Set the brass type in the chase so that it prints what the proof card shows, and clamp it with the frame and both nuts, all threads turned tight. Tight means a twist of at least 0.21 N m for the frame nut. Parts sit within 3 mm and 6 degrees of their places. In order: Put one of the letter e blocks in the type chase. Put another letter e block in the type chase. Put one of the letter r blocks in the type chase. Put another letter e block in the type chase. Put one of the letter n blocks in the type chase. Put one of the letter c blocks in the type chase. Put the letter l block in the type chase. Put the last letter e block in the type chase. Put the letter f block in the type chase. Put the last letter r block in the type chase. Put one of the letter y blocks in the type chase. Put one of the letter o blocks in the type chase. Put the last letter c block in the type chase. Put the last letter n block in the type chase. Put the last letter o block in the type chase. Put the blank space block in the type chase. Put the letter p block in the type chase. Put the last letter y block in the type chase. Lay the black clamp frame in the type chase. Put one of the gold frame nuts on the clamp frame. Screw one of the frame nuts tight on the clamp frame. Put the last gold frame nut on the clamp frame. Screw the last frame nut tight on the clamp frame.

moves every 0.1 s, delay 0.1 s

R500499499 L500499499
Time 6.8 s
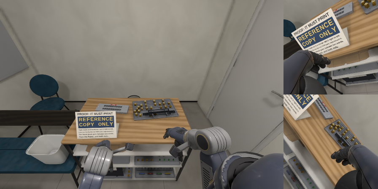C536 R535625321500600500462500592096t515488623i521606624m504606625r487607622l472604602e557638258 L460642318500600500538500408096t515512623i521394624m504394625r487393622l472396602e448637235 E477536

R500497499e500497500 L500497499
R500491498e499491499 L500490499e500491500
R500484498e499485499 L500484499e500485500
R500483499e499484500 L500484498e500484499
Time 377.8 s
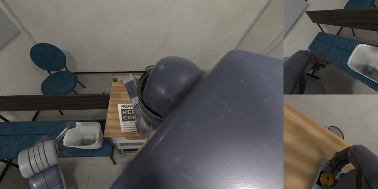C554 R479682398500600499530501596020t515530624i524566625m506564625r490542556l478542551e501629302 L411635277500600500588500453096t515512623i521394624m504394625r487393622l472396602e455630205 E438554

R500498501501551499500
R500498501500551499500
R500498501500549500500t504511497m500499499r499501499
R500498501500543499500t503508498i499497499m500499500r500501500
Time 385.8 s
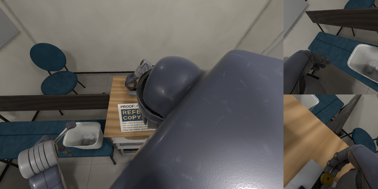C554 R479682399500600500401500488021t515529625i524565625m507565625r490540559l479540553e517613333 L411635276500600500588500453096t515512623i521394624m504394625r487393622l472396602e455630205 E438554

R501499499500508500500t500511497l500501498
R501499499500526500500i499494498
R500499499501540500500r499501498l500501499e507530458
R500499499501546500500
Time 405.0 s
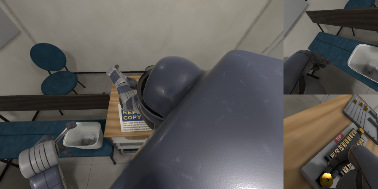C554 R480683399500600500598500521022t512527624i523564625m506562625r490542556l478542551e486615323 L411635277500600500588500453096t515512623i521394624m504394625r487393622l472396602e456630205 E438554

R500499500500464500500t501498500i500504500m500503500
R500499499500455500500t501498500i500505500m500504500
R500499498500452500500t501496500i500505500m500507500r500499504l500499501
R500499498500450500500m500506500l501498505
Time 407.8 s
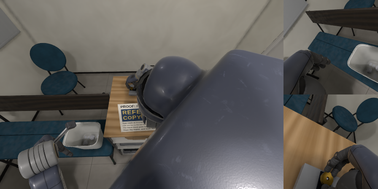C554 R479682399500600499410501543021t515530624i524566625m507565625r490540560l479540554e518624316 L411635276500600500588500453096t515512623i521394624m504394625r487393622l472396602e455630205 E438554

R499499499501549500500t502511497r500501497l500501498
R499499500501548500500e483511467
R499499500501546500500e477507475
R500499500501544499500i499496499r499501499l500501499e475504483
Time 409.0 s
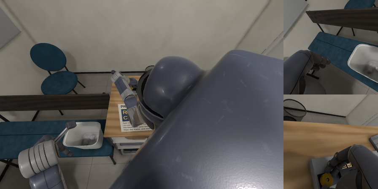C554 R479683399499600500579501561021t514528624i524564625m507564624r490542556l478541551e496625310 L411635277500600500588500453096t515512623i521394624m504394625r487393622l472396602e455630205 E438554

R502498500500540499500t503509498i500499500m500499500
R502498499499522499500t501502500i500501500m500499500
R502498499499500500500t500499500i500502500m500501500
R502498498499477500500t500498500i500503500m500502500
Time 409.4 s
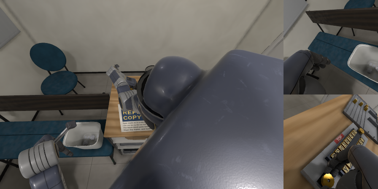C554 R480682399500600501598500520022t513527624i524564625m507565625r490542556l478541551e486614323 L411635276500600500588500453096t515512623i521394624m504394625r487393622l472396602e456630205 E438554

R501499497499461500500t500497500i500504501m500504500
R501499497499453499500t500496499i500505500m500505500r500500501l500500501
R500500497500450499500i500505500m500504500r500500503l500499504
R500500498500449500500t501498500m500503501r500499503l500499503
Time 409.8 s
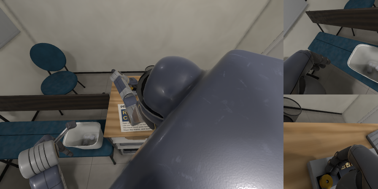C554 R480682399500600500570501571032t514522624i524569625m507569624r490542557l478541551e494624311 L411635277500600500588500453096t515512623i521394624m504394625r487393622l472396602e455630205 E438554

R500499498500449500500r500498507l501498505
R500499499500451500500i500501500l501500503e525507485
R499499499500453500500t501501500m500501500r500500504l500500503e527503496
R500499499501455500500r500500502l500500502e526501503
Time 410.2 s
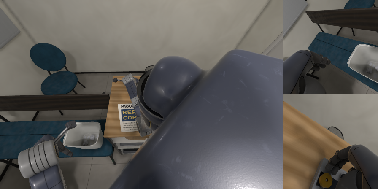C554 R479682399500600499495501600036t515521624i524571625m507572625r490540564l478540557e509630300 L411635277500600500588500453096t515512623i521394624m504394625r487393622l472396602e455630205 E438554

R500500498500457501500r500500502
R500500498500458501500e515496516
R500499499500457500500l501500501
R501499499500456500500
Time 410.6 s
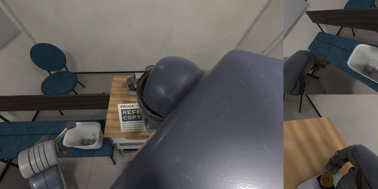C554 R479683399501600500443501582035t515522624i524572625m507572625r490540566l478540558e514630303 L411635277500600500588500453096t515512623i521394624m504394625r487393622l472396602e455630205 E438554

R501499499500453501500
R501499499500451501500t500504500i500497500m500496500l500499501
R501498499500451501500t500505500i500496500m500495500
R500498499500454501500m500495500
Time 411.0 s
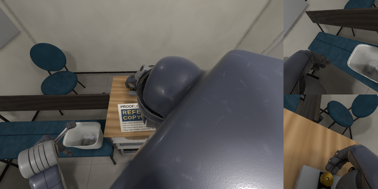C554 R479683399501600500401501516030t515525624i524569625m507569625r490540566l479539560e518620324 L411635277500600500588500453096t515512623i521394624m504394625r487393622l472396602e455630205 E438554

R500498499500470501500t500504500i500496500m500495500
R500498498500488500500t500504500i500496500m500496500
R501498497t500501500i500501500m500499500
Rt500503499i500499500m500499499r500500499l500500499
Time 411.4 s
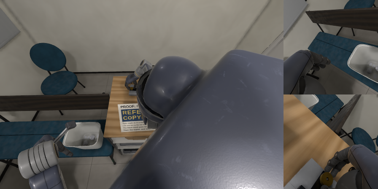C554 R479683399500600500401500488023t515528624i524567625m507565626r490540566l478539560e517613332 L411635276500600500588500453096t515512623i521394624m504394625r487393622l472396602e455630204 E438554

Rt500507498i499497499m499497498r500500497l501501498
R501499499499506500500t500505498i500497499l501501497
R500499499500523500500t500504499r500500497
R500499499500539500500r500500497l500500498
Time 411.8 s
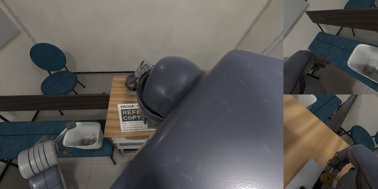C554 R479683399501600500400501504021t515530623i524567625m506564624r490540563l479540557e518617327 L411635276500600500588500453096t515512623i521394624m504394625r487393622l472396602e455630204 E438554

R501498498500547500500t501505499i499497500r500500497l500500498
R500499498500550500500t502506499r500500497l500500498
R499499498501551500500t503507498i499496499m500497499r500500497l501501498
R499498499501550500500t503508498l501501498e483513463
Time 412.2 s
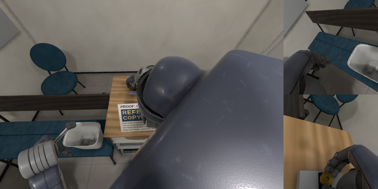C554 R479683399500600499429501570020t514530623i524566625m506564624r490540560l479540554e516628308 L411635276500600500588500453096t515512623i521394624m504394625r487393622l472396602e455630205 E438554

R499498499501547500500t503509498i499495499m500496499r500501497l500501498e476508472
R499499500501545500500l500500498e475504481
R499499500501543500500l500501498
R499498500500542499500m500498500r500501499
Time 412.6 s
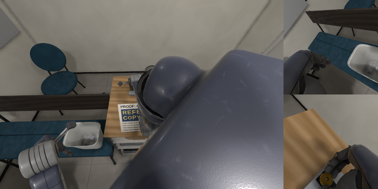C554 R480683399499600499490501599019t514530624i523565625m506563624r490541557l479541552e507630299 L411635277500600500588500453096t515512623i521394624m504394625r487393622l472396602e455630205 E438554

R499499500500542499500l500501499
R500499500501546499500
R500499501500549499500t504510497r499501499
R499499501500551500500
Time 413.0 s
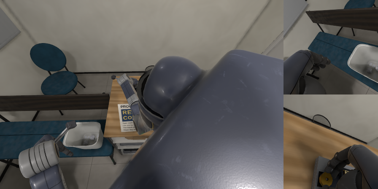C554 R480683399499600499555501583020t513529624i523565625m506562625r490542556l478542551e499628305 L411635277500600500588500453096t515512623i521394624m504394625r487393622l472396602e455630205 E438554

R499498501501550499500
R500498501500548499500t507511498r500501500
R500498501500544500500
R500497502500527499500t510511498
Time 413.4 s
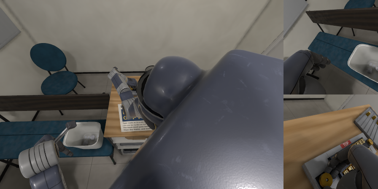C554 R480683399499600500594501533019t509529623i523564625m506562624r490543556l478542551e489620317 L411635277500600500588500453096t515512623i521394624m504394625r487393622l472396602e455630205 E438554

R500497502500509499500t512511498m500498499
R501498502500502500500
Rt506512497i500497499
R501497501t505511497
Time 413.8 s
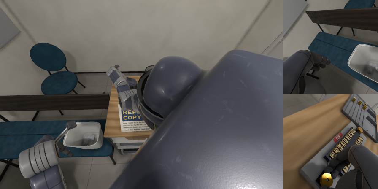C554 R480683399500600500598500518020t515528624i523564625m506561624r490543556l478542551e485614324 L411635277500600500588500453096t515512623i521394624m504394625r487393622l472396602e456630205 E438554

hold
Rt505512497
Rt504509498i500498500
R501498501500499500500t501503500i500499500m500499500
R501498502500495500500t500499500i500501500m500501500
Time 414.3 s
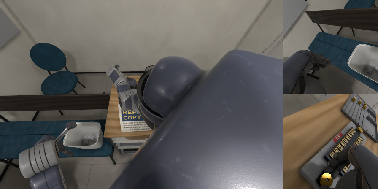C554 R480683398500600500598500518020t515528624i523564625m506561624r490543556l478542551e485614324 L411635277500600500588500453096t515512623i521394624m504394625r487393622l472396602e456630205 E438554

R501498502500479500500t500498500i500502500m500503500
R500499500500463500500t501498500i500504500m500504500
R500499498500456500500t501498500i500505500m500504500
R500499497500454500500t500497499i500505500m500507500r500498503l500498504
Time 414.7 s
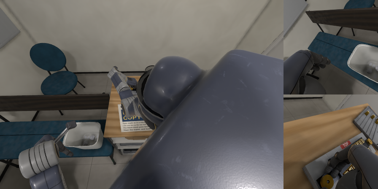C554 R480683399500600500589501546026t515524625i523566625m506564624r490543556l478542551e490620315 L411635276500600500588500453096t515512623i521394624m504394625r487393622l472396602e455630204 E438554

R500499498500454500500t500497499l500499503
R500499499501454500500t500498500m501504501r500498507l501498506
R500499499501456501500t500500501r500500504l500500503
R500499499500457501500t500501500r500500503l500500503
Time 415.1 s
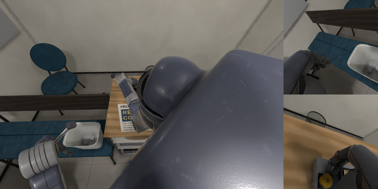C554 R479683399500600499538500592035t515521624i523571625m506571625r490541560l478540555e501629302 L411635277500600500588500453096t515512623i521394624m504394625r487393622l472396602e455630205 E438554

R500499499500456500500t500501500i500501500m500501500r500500502l500500502e520503497
R500499499501457500500r500500502e523501506
R501499499501472501500r500500502
R501499499500489501500r500500502l501500501
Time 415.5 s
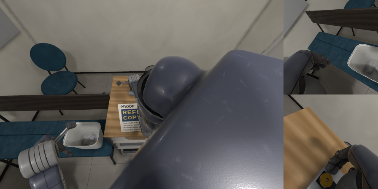C554 R479682399501600500474500596035t515522624i523572625m506572625r490541564l478540558e510630300 L411635277500600500588500453096t515512623i521394624m504394625r487393622l472396602e455630205 E438554

hold
Rr500499501
Rl500499501
hold
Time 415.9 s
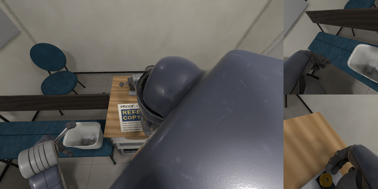C554 R479682399500600500464500593036t515522624i523572625m506572625r490541566l479540559e511630300 L411635277500600500588500453096t515512623i521394624m504394625r487393622l472396602e455630205 E438554

hold
R500500499502500500500
R499501499503500500500t500505500i500496500m500495500
hold
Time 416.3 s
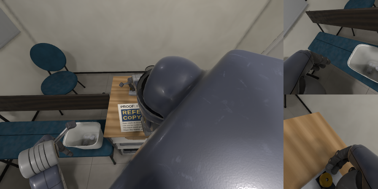C554 R479683399500600501464499593035t515522624i523572625m506572625r490540566l479539560e511630300 L411635277500600500588500453096t515512623i521394624m504394625r487393622l472396602e455630205 E438554

Rt500505500i500496500m500495500
Rt500504500i500496500m500495500
Rt500499500i500496500m500495500
Rt500499500i500496500m500495500
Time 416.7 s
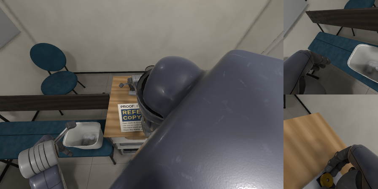C554 R479683399500600502464498593024t515527625i523567625m506565625r490540566l479539560e511630299 L411635277500600500588500453096t515512623i521394624m504394625r487393622l472396602e455630205 E438554

Ri500496500m500495500
Ri500496500m500500499
Rt501509498i500498499m500496498l500500499
Rt502519495i499494498m499492496r500500497l501500498
R501499498t502523493i499491497m499489496l501500497
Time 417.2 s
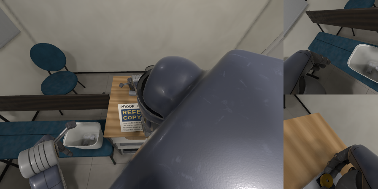C554 R479683399500600502464498593022t515527624i524564625m506563625r490540566l478539559e511630299 L411635277500600500588500453096t515512623i521394624m504394625r487393622l472396602e455630205 E438554

Rt501518495m500491497r500500497
R500499499501501500500t501518495m500491497r500500497l501501497
R500499499501505501500r500500497
R500499499500508501500r500500497l501500498
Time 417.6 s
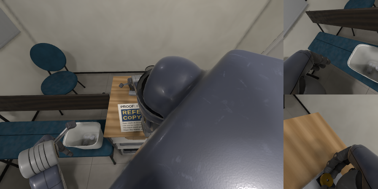C554 R479683399500600503466497594019t515528624i524563625m506561625r490540562l479539556e511631299 L411635277500600500588500453096t515512623i521394624m504394625r487393622l472396602e455630205 E438554

R500499499500509500500r500500497l500500498
R500499499500509500500
R500499499500509500500r500501497l500500498
R501499499500509500500
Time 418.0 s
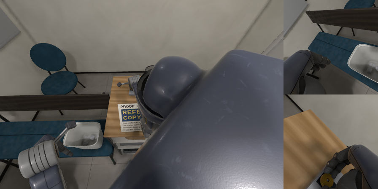C554 R479683399500600503481497598019t513528624i524563625m506561625r490540558l479539553e510631298 L411635277500600500588500453096t515512623i521394624m504394625r487393622l472396602e455630205 E438554

R501499499500509500500t505518494l500501499
R500499499500509500500
R500499499500509500500t506519494i498491497r499501499l500501499
R500499499500509501500t507521494i498490497m500490496l500501499
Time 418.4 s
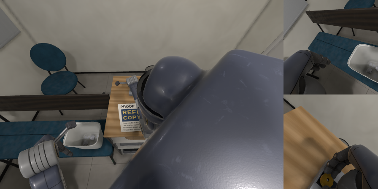C554 R479683399500600503493498600018t512529624i524562625m506561625r490541557l479540552e510631298 L411635277500600500588500453096t515512623i521394624m504394625r487393622l472396602e455630205 E438554

R500499499500509501500t507524492i497488496m500489495r500502499
R500499499500510500500t508526491m499488495l500501499
R499500499500510500500
R500499499500508500500t510526491
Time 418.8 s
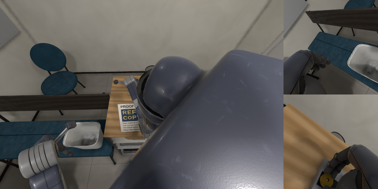C554 R479683399500600503509497600017t510529624i523561625m506561625r490543556l478542551e508630299 L411635277500600500588500453096t515512623i521394624m504394625r487393622l472396602e455630205 E438554

Rr499501500
hold
R500499499t513526491
hold
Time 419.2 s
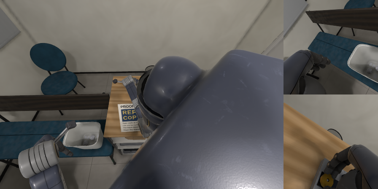C554 R479683399500600502512498599017t510529624i523562625m505561625r490543556l478542551e508630299 L411635277500600500588500453096t515512623i521394624m504394625r487393622l472396602e455630205 E438554

hold
R500500499501505500500
R500500499501509500500
R500499499500510501500t514526490i498488495
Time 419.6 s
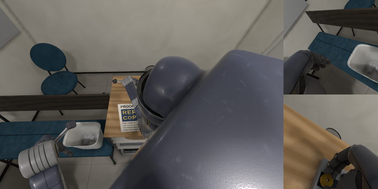C554 R479683399500600503516497599017t511529624i523562625m505560625r490543556l478542551e508630299 L411635277500600500588500453096t515512623i521394624m504394625r487393622l472396602e455630205 E438554

R500499499500510501500
R499499500500510500500
R499499500500510500500
R499499500500509501500
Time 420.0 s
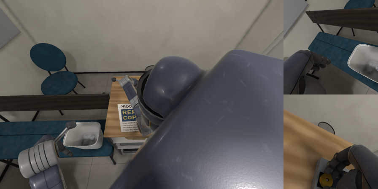C554 R479683399500600503530497595016t511529624i524562624m505559625r490543556l478542551e506630301 L411635277500600500588500453096t515512623i521394624m504394625r487393622l472396602e455630205 E438554

R498499500501509501500
R498499500501510500500t514526490i497486495m500492496
R497499501500509500500
R498499501500506501500
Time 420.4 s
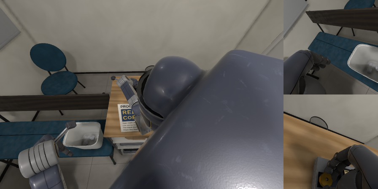C554 R480683399500600503543497590016t512530623i523563625m505558624r490543556l478542551e504629302 L411635277500600500588500453096t515512623i521394624m504394625r487393622l472396602e455630205 E438554

hold
Rt515526490i498485495
hold
Rt512520493i498489496m501495497
Rt504507499i499496499m500498499
Rt500499500i499501500m500501500
Rt500498500i500502500m499502500
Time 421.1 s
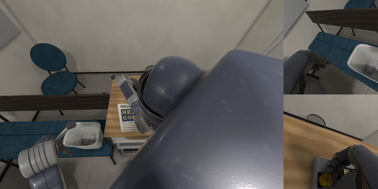C554 R480683399500600503546498589018t511528624i523563625m505559624r490543556l478542551e504629303 L411635277500600500588500453096t515512623i521394624m504394625r487393622l472396602e455630205 E438554

Rt501497500i500504500m500503500
Rt501497500i500504500m500504500
Rt503493500i500508500m501513501r500498503l500499504
Rt505493500i500505500m501515500r500499503l500499503
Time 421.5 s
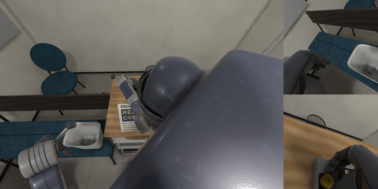C554 R479683399500600503546497589026t511524624i523568625m505563624r490543556l478542551e504629303 L411635277500600500588500453096t515512623i521394624m504394625r487393622l472396602e455630205 E438554

Rt504496501i500504501m502511501r500498506l501498506
Rt502500501r500499503l501499502
R501499498500497500500i500501500m501499500r500500502l501498503
R500498498500481499500m500498500r500500502l501499503
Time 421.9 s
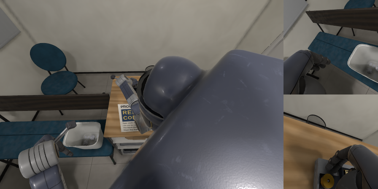C554 R479683399500600503545497589040t515520625i523573626m507576625r490541562l478540556e504629303 L411635277500600500588500453096t515512623i521394624m504394625r487393622l472396602e455630205 E438554

R500497499500465499500m500498500
R501498499500459499500r500500502e518504490
R501499499501461499500r500500502e520502497
R501499499501475500500l500501501
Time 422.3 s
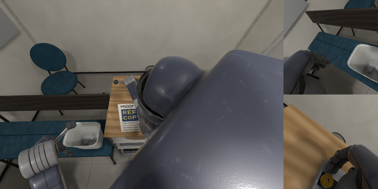C554 R479683399500600502496498600038t515520625i523573625m507574625r490541564l479538559e509630299 L411635277500600500588500453096t515512623i521394624m504394625r487393622l472396602e455630205 E438554

hold
R499499499500498500500r500499501
R500499499
hold
